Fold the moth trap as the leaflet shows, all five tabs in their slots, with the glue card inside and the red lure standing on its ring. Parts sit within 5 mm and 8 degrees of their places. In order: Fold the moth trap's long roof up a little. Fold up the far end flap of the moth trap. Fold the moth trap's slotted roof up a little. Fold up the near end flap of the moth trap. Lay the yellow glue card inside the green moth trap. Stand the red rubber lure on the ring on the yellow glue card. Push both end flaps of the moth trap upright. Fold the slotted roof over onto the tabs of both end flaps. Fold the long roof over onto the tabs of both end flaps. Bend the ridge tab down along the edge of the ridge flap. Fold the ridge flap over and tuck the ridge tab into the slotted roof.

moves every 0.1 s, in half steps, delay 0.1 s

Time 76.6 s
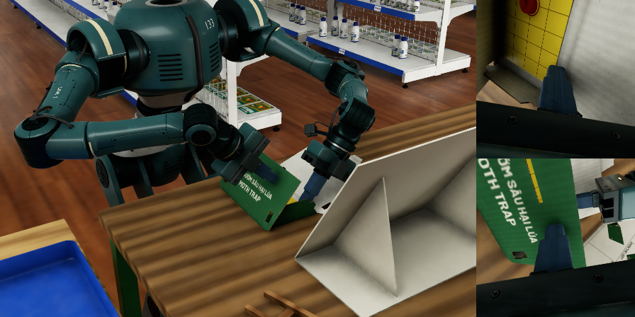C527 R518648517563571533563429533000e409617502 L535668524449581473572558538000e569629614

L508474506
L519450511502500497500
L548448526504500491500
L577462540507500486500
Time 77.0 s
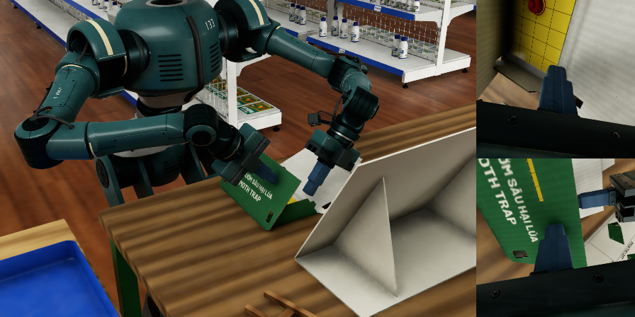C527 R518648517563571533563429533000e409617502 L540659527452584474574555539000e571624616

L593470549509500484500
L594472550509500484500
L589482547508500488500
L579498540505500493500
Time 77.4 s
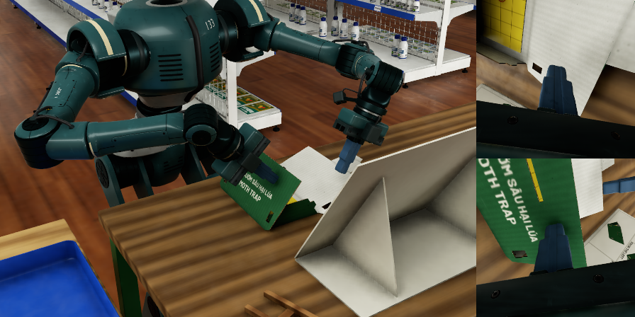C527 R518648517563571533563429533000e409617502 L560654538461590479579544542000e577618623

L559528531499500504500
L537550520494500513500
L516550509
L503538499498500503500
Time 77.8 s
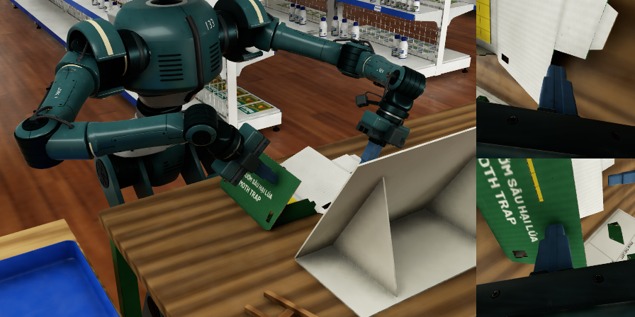C527 R518648517563571533563429533000e409617502 L570662543457587477577549541000e577621628

L497522498
hold
hold
hold
hold
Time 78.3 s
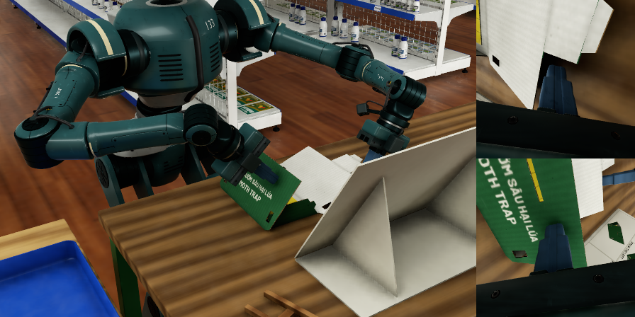C527 R518648517563571533563429533000e409617502 L569664543456587477577549541000e577623628

hold
hold
hold
R500498500
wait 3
L491502496
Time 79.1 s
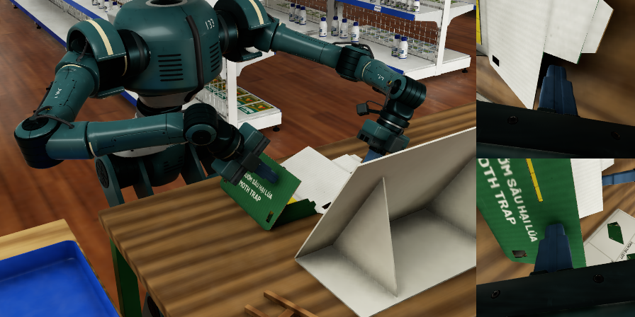C527 R518648517563571533563429533000e409617502 L569664543456587477577549541000e577623628

L482500490
L484492491
L487480494
L482462490
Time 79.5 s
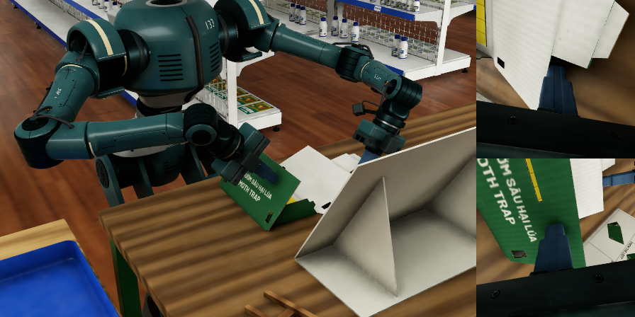C527 R518648517563571533563429533000e409617502 L566662541456587477577549541000e577622627

L471448485
L462446481
L457448478
L454454476
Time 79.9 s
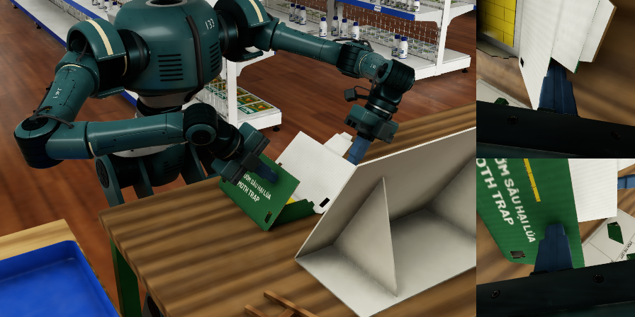C527 R518648517563571533563429533000e409617502 L559651537456587477577549541000e577618623

L449460472499500502500
L449470472497500505500
L449476472495500511500
L448484474494500513500
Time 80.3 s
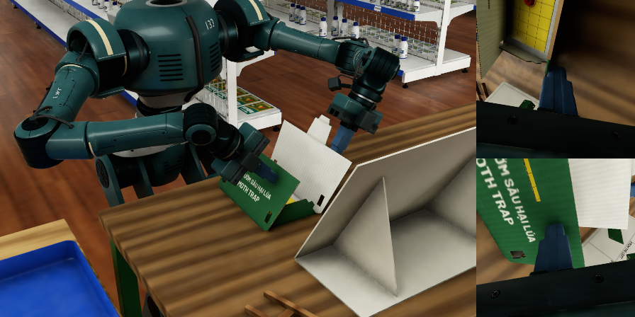C527 R518648517563571533563429533000e409617502 L547644531453585475575553540000e574616617

L448490474494500513500
L449496472494500513500
L452502474494500513500
L460508477494500513500
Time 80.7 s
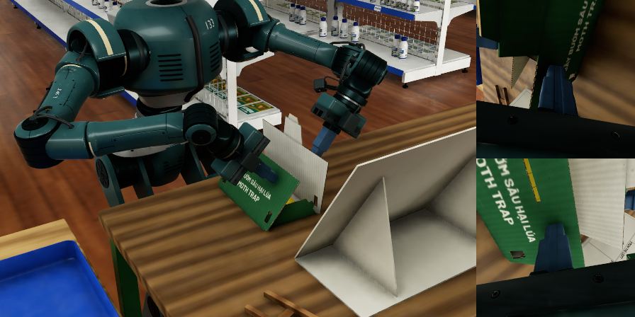C527 R518648517563571533563429533000e409617502 L536642525445579471569562537000e572619613

L466510482494500513500
L473510486493500510500
L478508490494500508500
L484508491495500507500
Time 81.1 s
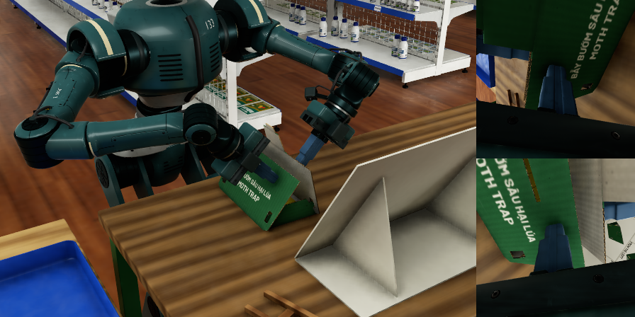C527 R518648517563571533563429533000e409617502 L530644522439573468564569534000e570623612

L488506492497500505500
L492506494
L491506496
L491506496
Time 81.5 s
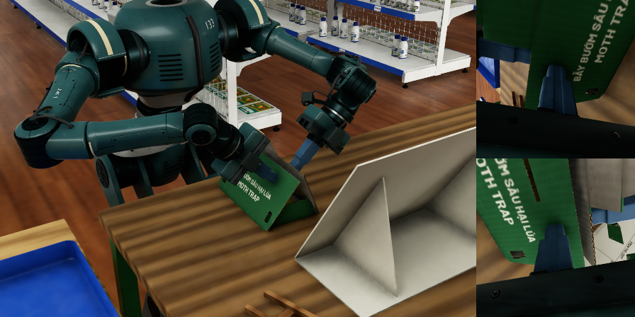C527 R518648517563571533563429533000e409617502 L528646521438571467563571533000e569625611

L491506496
L495504497
hold
hold
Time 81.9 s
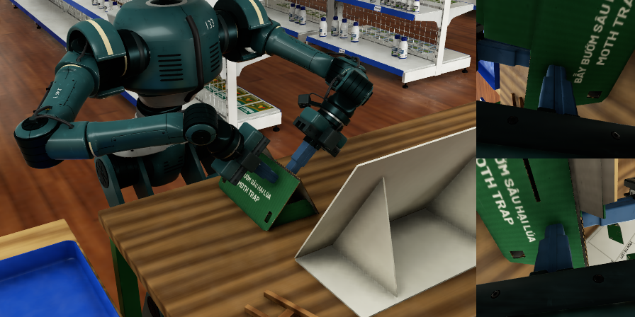C527 R518648517563571533563429533000e409617502 L526646520438571467563571533000e568625611

R492496497 L509496504
R483490493500500500524 L518490510500500500540
R477482494501500498500 L514486519501500498500
R475476497501500496500 L504486529503500495500
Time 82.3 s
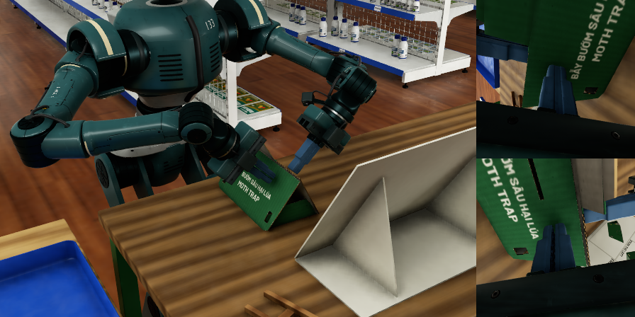C527 R515645516563570533562429532011e406616502 L529645522438571467563570533000e570624613

R471464507503500492500 L491488549507500490500
R465454515505498489500 L476490566507500486500
R462452520506498487500 L471492575509500484500
R465454522508500488500 L471492575510500482500
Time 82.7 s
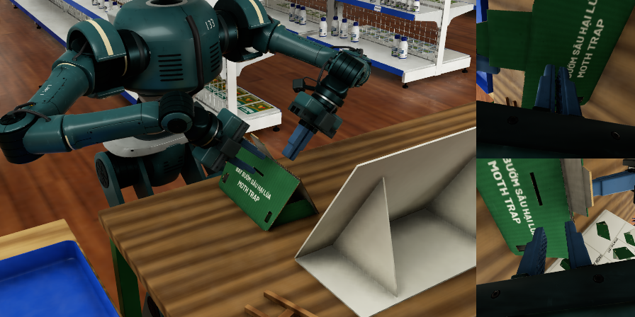C527 R509638518567565535557424531024e399615503 L525643533444577470568563536008e573623618

R477462526507500490500 L470492572510500482500
R490470529505498493500 L470490569510500485500
R500478532503498495500 L467494555507502490500
R507484532503500495500 L461496536505502493500e504486501
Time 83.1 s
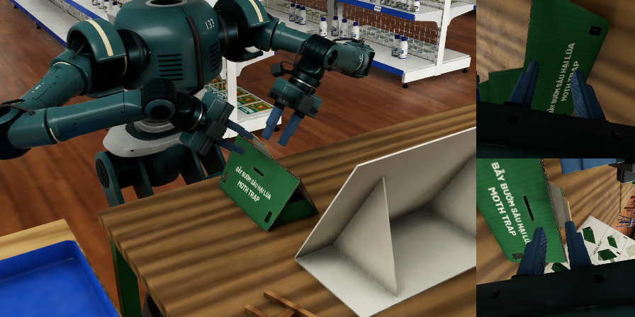C527 R505630524571559538552419528024e392613505 L519641549454585475575552541040e577619624

R505492521e498494499 L456498521
L457498514
L473498508
hold
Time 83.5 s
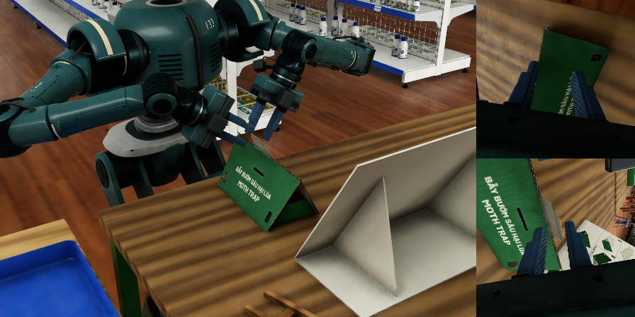C527 R505628527572557538551418527024e392612505 L509640553456587477576550541040e577617622

hold
hold
L493508495
L487514494
L486518493
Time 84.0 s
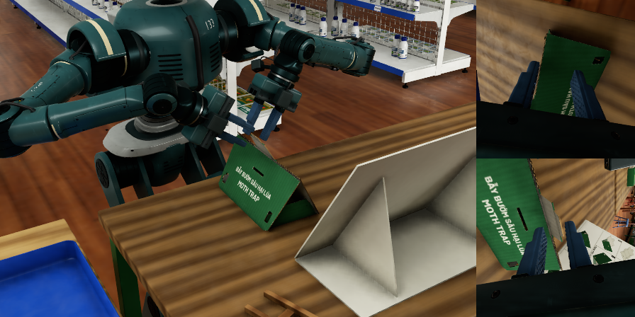C527 R505628527572558538551418527024e392612505 L508641553456587477576550541040e576618621

L487518494
L489520495
L491520496
hold
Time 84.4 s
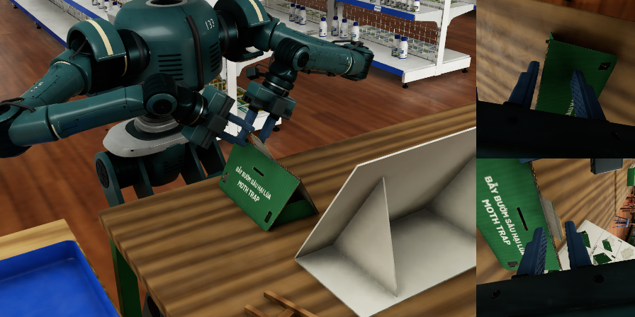C527 R505628527572558538551418527024e392612505 L506645552456587477576550541040e575620620

L500504500
hold
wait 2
L498502499
L497506498
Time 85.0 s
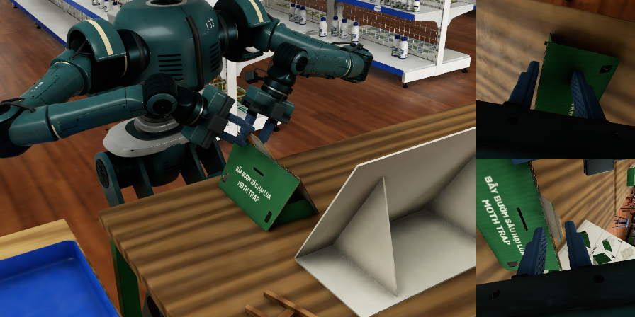C527 R505628527572557538551418527024e392612505 L505646551456587477576550541040e575620620

L497508498
L497506498
L497506498
hold
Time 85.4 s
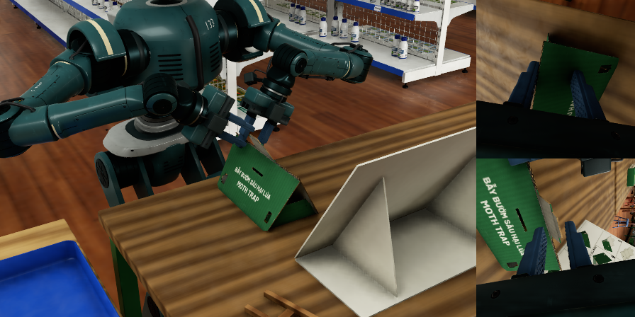C527 R505628527572558538551418527024e392612505 L505647551456587477576550541040e574621620

hold
R508506503
R514510505498498499500 L496508499
R517512507
R514512507
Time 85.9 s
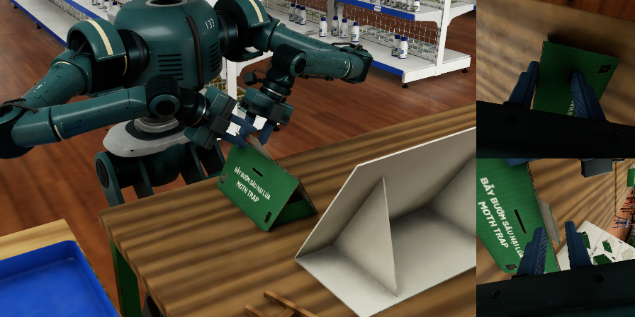C527 R507630528572557539550418528024e394613504 L505647551456587477577550541040e574621619

R509508504 L498506499
hold
L496508499499500502500
R500500500500500500476
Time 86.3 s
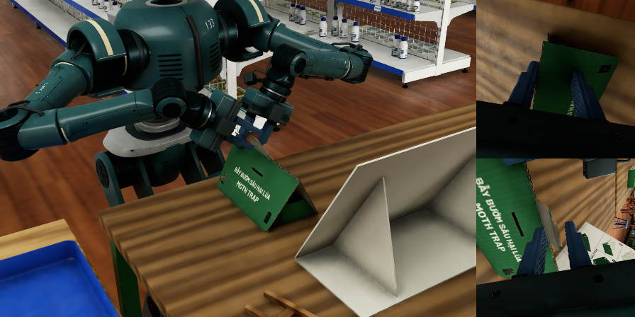C527 R509631529572557539550418528024e395614504 L505647551456587477577550541040e574621620

L498506499
hold
L498508499
hold
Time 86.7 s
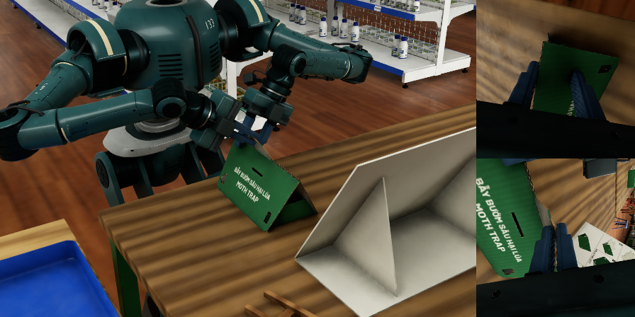C527 R509631529572558539550418528001e395614504 L505647551456586476576550541040e574621620

hold
hold
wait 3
R501498498501500498500
R504496501505500493500
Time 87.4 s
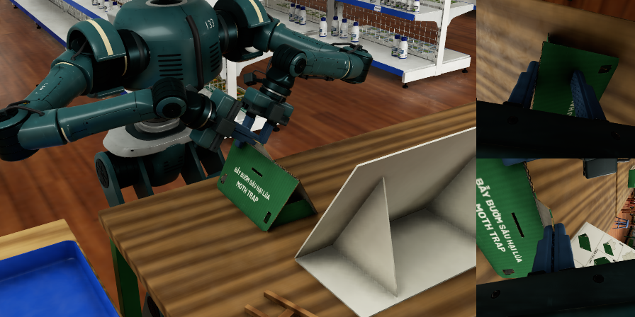C527 R509631529572558539550418528001e395614504 L505647551456586476576550540040e574621620

R508496503506500487500
R509496504507498486500 L497508501
R511496505507500486500
R511496505509500484500
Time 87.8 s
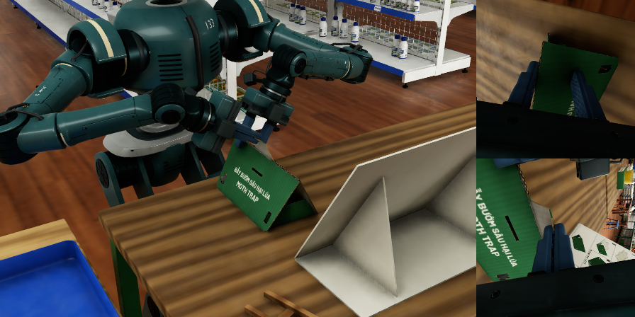C527 R511630530576549541543413524001e394617505 L505647551456586476576550541040e574621620

R511498505509500484500
R511498505509500484500
R511498505509500484500
hold
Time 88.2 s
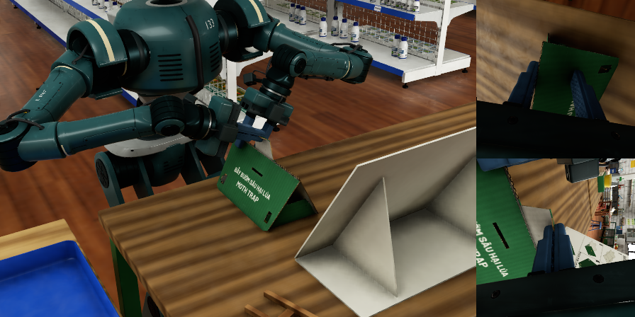C527 R513630531582537544532407518001e393622506 L505647551456586476576550541040e574621620

R503498499501500498514
R498498499499500502513
R495500497498500506500
R491502496494500513500
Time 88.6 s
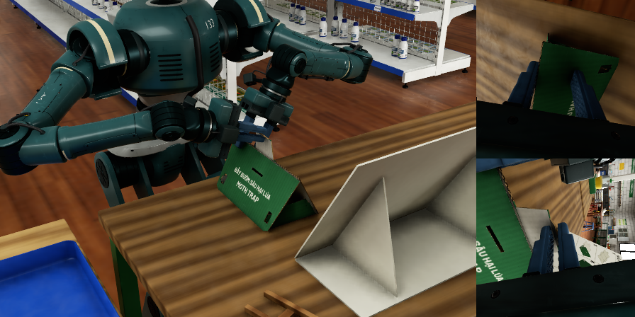C527 R513629531582535545531407518013e393621506 L505647551456586476576550541040e574621620

R490500493491500516500
R488500492491500516500
R487500494491500516500
R489496495490500522500 L497508501
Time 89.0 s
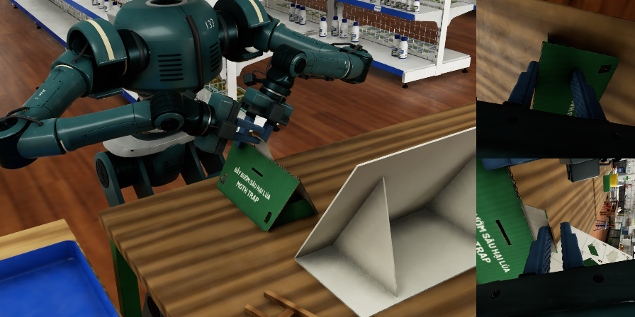C527 R511629530577547542541412523013e394617505 L505647551456586476576550541040e574621620

R490492493485500529500e526458486
R490490493484500530500e529452486
R490490493484502530497e532460488
R497492498484502528500e541466489
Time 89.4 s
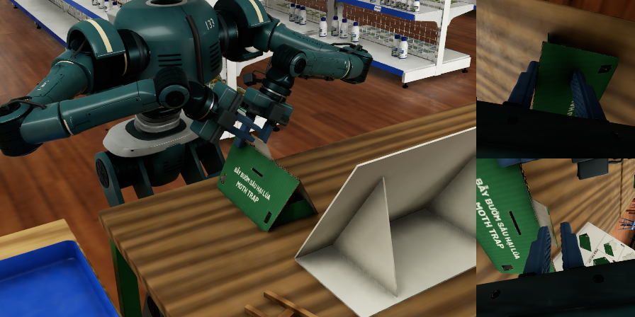C527 R508627529566566536558425532013e400608502 L505647551456586476576550541040e574621620

R505494503485500526500
R508496503486500527500
R508494503487500525500
R509494504486500524500
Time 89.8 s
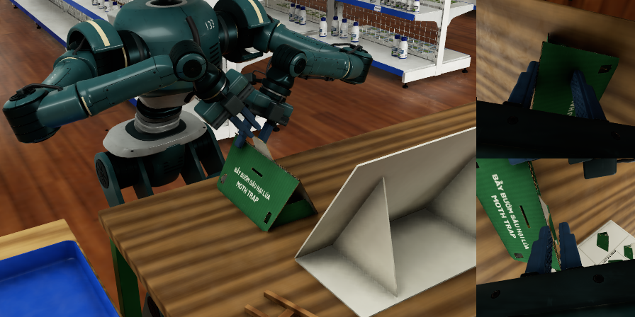C527 R509626529551582527572443539010e411601500 L504647551456586476576550541040e574621620

R508494503487500523500
R503496502493500514500
hold
R500500500
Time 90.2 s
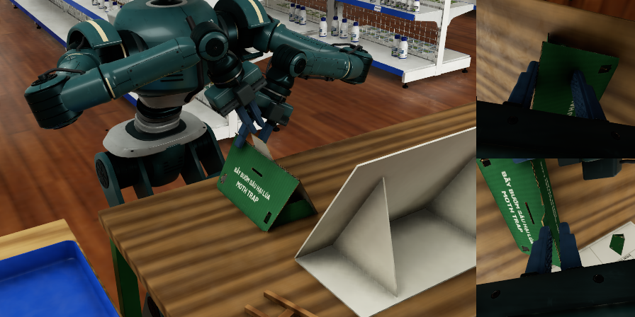C527 R510625530539590521579456543010e418596501 L504647551456586476576550541040e574621619

hold
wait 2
R501502498499500502500
R501504498498498506500
R501506498498498506500
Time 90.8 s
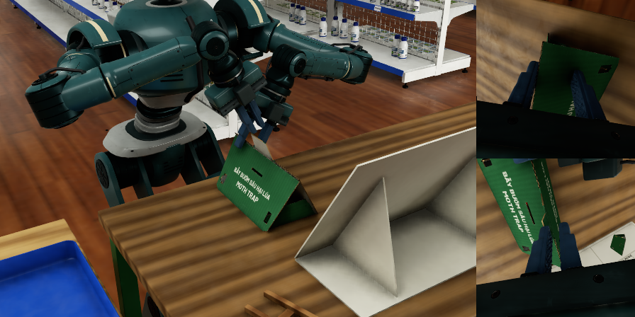C527 R510625530538590520579457543010e419596501 L504647551456586476576550541040e574621620

R502506497498500506500
R502508497497500505500
R503510499
R502512501
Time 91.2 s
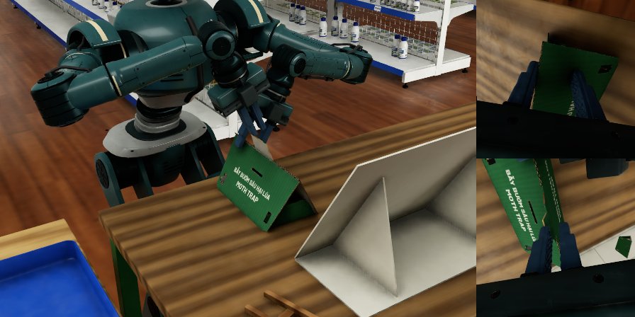C527 R511626529535592519580461544010e421596501 L504647551456586476576550541040e574621620

R498512499
R497510498
R498512499
R502514501
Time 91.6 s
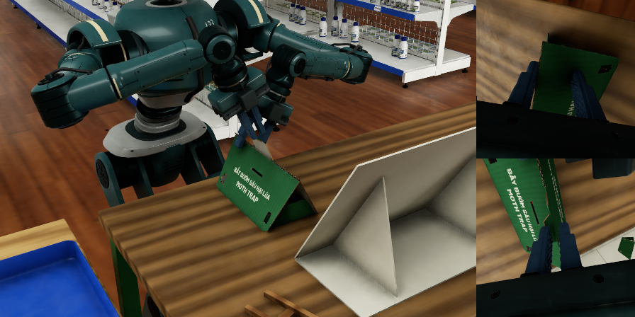C527 R510629529534592519580461545010e421597501 L504647551456586476576550541040e574621620

R503514502
R503512502
R503512502
hold
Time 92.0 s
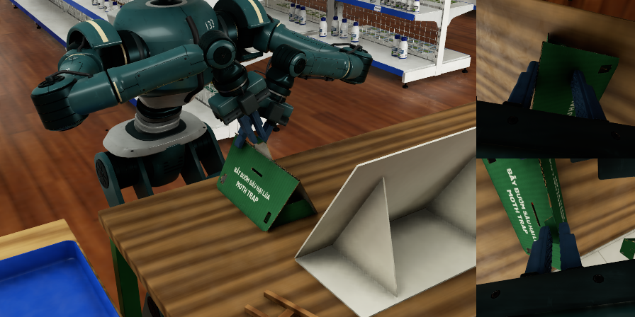C527 R511631529535592519580461545010e421598501 L504647551456586476576550541040e574621620

hold
R503502499
R503502499
hold
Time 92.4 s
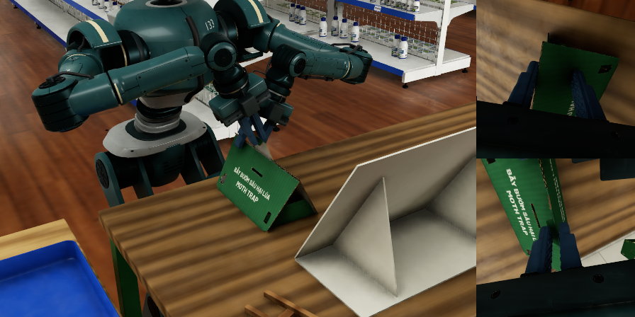C527 R511632530534592519580461545010e421598501 L504647551456586476576550541040e574621620

R501502498500500500497
hold
hold
R500502500500500500497
